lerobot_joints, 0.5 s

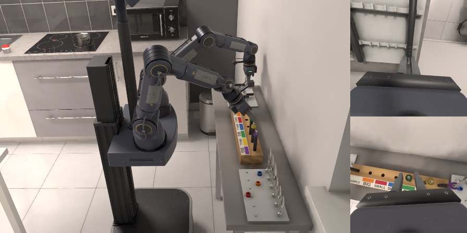R joints 3 15 15 113 -44 24 25, 521 -161 143, 59 16 -79, 26 -97 -1, 30. L joints -3 52 -42 60 15 68 -28, 586 396 26, 0 0 -100, 0 100 0, 9. Torso joints 519. Base. Camera 288 -1411 916, -7 85 -52, 100 5 -5
{"right_j1.pos": 3.3, "right_j2.pos": 14.5, "right_j3.pos": 15.1, "right_j4.pos": 112.7, "right_j5.pos": -43.9, "right_j6.pos": 24.3, "right_j7.pos": 24.9, "right_grip.pos": 27, "left_j1.pos": -2.9, "left_j2.pos": 52.5, "left_j3.pos": -42.4, "left_j4.pos": 59.8, "left_j5.pos": 15.4, "left_j6.pos": 67.8, "left_j7.pos": -28.2, "left_grip.pos": 9, "t1.pos": 518.6, "forward.pos": 0.0, "left.pos": 0.0, "turn_left.pos": 0.0}

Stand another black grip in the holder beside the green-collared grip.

{"right_j1.pos": 3.3, "right_j2.pos": 14.5, "right_j3.pos": 15.1, "right_j4.pos": 112.6, "right_j5.pos": -43.9, "right_j6.pos": 24.3, "right_j7.pos": 24.9, "right_grip.pos": 27, "left_j1.pos": -3.0, "left_j2.pos": 52.5, "left_j3.pos": -42.4, "left_j4.pos": 59.8, "left_j5.pos": 15.4, "left_j6.pos": 67.8, "left_j7.pos": -28.2, "left_grip.pos": 0, "t1.pos": 518.6, "forward.pos": 0.0, "left.pos": 0.0, "turn_left.pos": 0.0}
